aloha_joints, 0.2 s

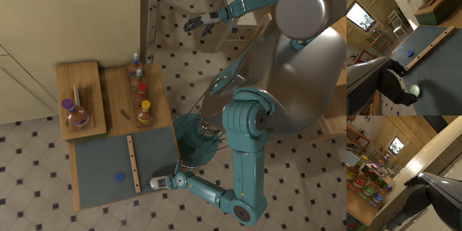R joints 0 72 -39 125 30 -7 22, 354 -201 332, 33 34 -88, 62 63 48, 96, tips 15 -12 123, 21 106 124, 4 106 125. L joints -53 31 6 98 -24 -30 91, 97 481 87, 0 -1 -100, -70 -71 1, 63, tips 15 -8 124, 24 -86 125, 7 -86 125. Torso joints 548. Base. Camera 165 535 1194, 4 -33 -94, -83 -54 15
[-0.934, 0.546, 0.099, 1.706, -0.427, -0.520, 1.594, 0.66, 0.015, -0.008, 0.124, 0.024, -0.086, 0.125, 0.007, -0.086, 0.125, 0.004, 1.255, -0.678, 2.185, 0.524, -0.116, 0.381, 1.00, 0.015, -0.012, 0.123, 0.021, 0.106, 0.124, 0.004, 0.106, 0.125, 0.548, 0.000, 0.000, 0.000]

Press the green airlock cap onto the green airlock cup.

[-0.870, 0.504, 0.093, 1.567, -0.500, -0.433, 1.630, 0.66, 0.015, -0.008, 0.124, 0.024, -0.086, 0.125, 0.007, -0.086, 0.125, 0.004, 1.256, -0.677, 2.185, 0.525, -0.115, 0.381, 1.00, 0.015, -0.012, 0.123, 0.021, 0.106, 0.124, 0.004, 0.106, 0.125, 0.548, 0.000, 0.000, 0.000]
